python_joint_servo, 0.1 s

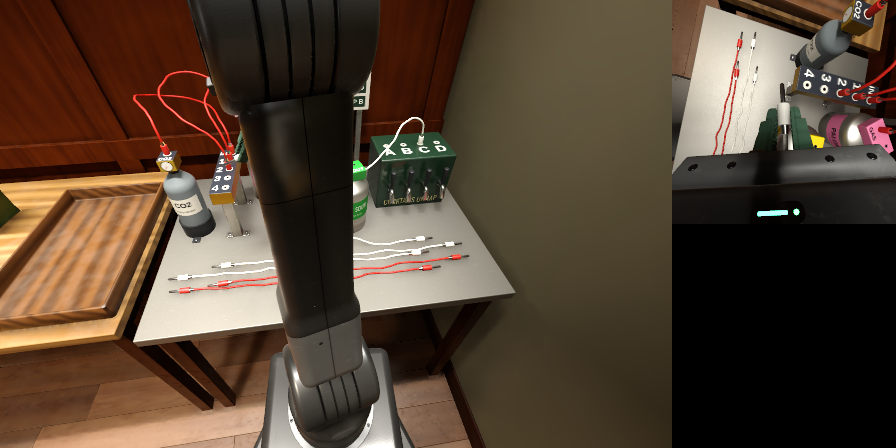R joints -18 16 80 27 71 78, 497 184 346, 8 48 -87, 90 34 27, 15. Torso joints 403. Base. Head -2 45. Camera -88 -3 697, 71 -3 -71, -4 -100 0
arm.servo_j([-0.318, 0.284, 1.397, 0.474, 1.245, 1.359])
arm.gripper.move(0.015)
torso.move(0.403)
base.move(0.000, 0.000, 0.000)
head.move(-0.043, 0.786)

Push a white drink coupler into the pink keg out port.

arm.servo_j([-0.254, 0.294, 1.345, 0.390, 1.281, 1.204])
arm.gripper.move(0.000)
